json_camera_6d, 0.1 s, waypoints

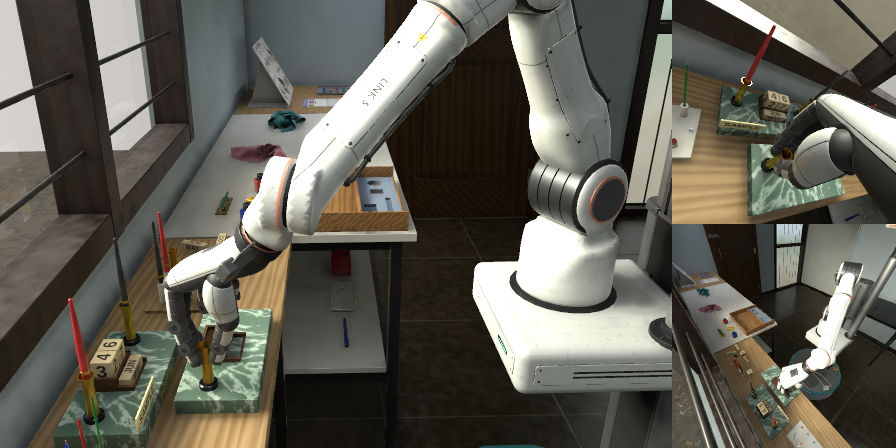R -182 183 873, -2 92 39, -88 -20 43, 2, tips 17 56 176, 35 78 178, 11 80 177, -14 60 88, -31 57 79. Base. Camera 592, -1 -92 -39
{"arm": {"position": [-0.182, 0.183, 0.873], "rotation": [-0.478, 0.336, -0.812, -0.878, -0.200, 0.434], "gripper": 0.002, "thumb": [0.017, 0.056, 0.176], "index": [0.035, 0.078, 0.178], "middle": [0.011, 0.080, 0.177], "ring": [-0.014, 0.060, 0.088], "little": [-0.031, 0.057, 0.079]}, "base": [0.000, 0.000, 0.000]}

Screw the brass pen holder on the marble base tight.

{"arm": {"position": [-0.183, 0.183, 0.873], "rotation": [-0.475, 0.340, -0.811, -0.880, -0.193, 0.434], "gripper": 0.000, "thumb": [0.026, 0.067, 0.172], "index": [0.030, 0.074, 0.175], "middle": [0.008, 0.071, 0.176], "ring": [-0.014, 0.060, 0.089], "little": [-0.030, 0.057, 0.078]}, "base": [0.000, 0.000, 0.000]}
